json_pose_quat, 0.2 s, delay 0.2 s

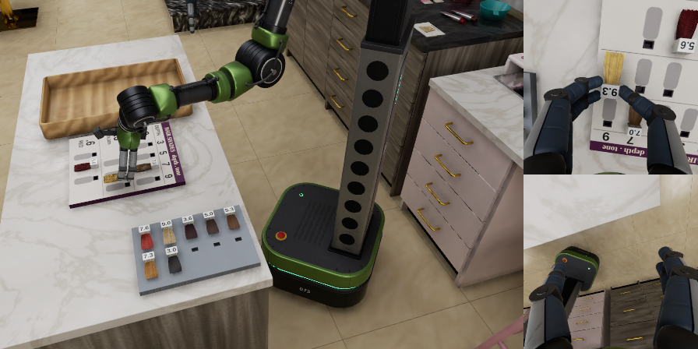R 663 -178 98, 2 1 -100, 47 -88 0, 126, tips 0 -75 146, 12 74 147, -12 74 147. L 415 647 63, 18 25 -95, 66 -75 -7, 21, tips 0 19 145, 12 -19 147, -12 -20 146. Base. Camera -258 1334 845, 29 -69 -67, -92 -38 0
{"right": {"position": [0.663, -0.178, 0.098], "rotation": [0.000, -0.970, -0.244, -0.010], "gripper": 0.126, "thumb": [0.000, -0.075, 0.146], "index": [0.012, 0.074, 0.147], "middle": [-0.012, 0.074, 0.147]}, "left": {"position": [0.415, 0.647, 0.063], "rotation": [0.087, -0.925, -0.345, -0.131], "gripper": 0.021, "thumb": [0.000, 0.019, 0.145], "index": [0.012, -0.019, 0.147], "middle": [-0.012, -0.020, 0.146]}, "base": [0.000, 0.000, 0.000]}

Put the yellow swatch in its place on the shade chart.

{"left": {"position": [0.416, 0.646, 0.057], "rotation": [0.087, -0.925, -0.346, -0.131], "gripper": 0.006, "thumb": [0.000, 0.011, 0.142], "index": [0.012, -0.012, 0.144], "middle": [-0.012, -0.014, 0.145]}}
